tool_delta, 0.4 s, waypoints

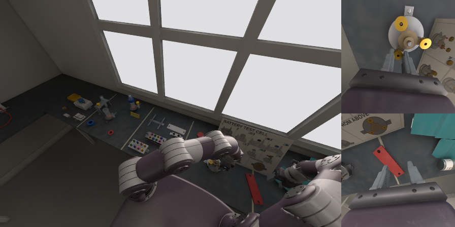R 604 783 159, -1 100 -1, 86 1 -52, 50. L 341 837 264, 0 100 0, 51 0 86, 24. Base. Camera 916, 0 75 66, 100 0 0

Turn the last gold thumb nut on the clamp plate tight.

R500500500500500500500 L499500500500500600492
